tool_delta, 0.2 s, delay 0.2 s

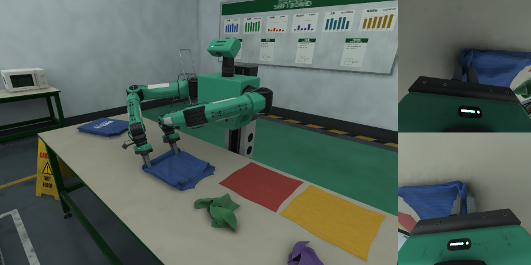R -278 639 1100, 26 94 -22, -70 34 62, 11. L -144 638 1256, 26 94 -23, 71 -34 -62, 11. Base. Camera 1459, 0 37 93, 100 0 0

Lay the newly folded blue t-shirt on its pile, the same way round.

R500498498499500500495 L500502499501501500495 B500500500
